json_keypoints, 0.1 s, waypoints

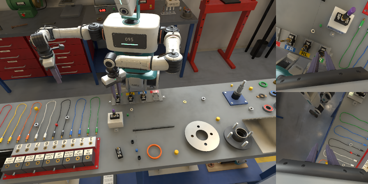R 358 -403 141, 0 0 -100, 88 48 0, 34. L 369 -49 59, 0 0 -100, 72 -70 0, 23. Base. Camera 1007 204 797, -67 -13 -73, -16 99 -3
{"right": {"points": [358.1, -403.0, 261.2, 334.6, -416.0, 141.1, 382.0, -390.3, 141.2]}, "left": {"points": [369.4, -48.5, 178.7, 384.7, -63.7, 58.7, 353.8, -33.5, 58.8]}, "base": [0.0, 0.0, 0.000]}

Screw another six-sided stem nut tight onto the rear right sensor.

{"right": {"points": [358.2, -402.9, 261.7, 334.8, -416.0, 141.6, 382.2, -390.2, 141.7]}, "left": {"points": [369.5, -47.9, 179.1, 376.6, -55.1, 59.1, 362.0, -41.1, 59.1]}, "base": [-0.5, 0.1, 0.000]}
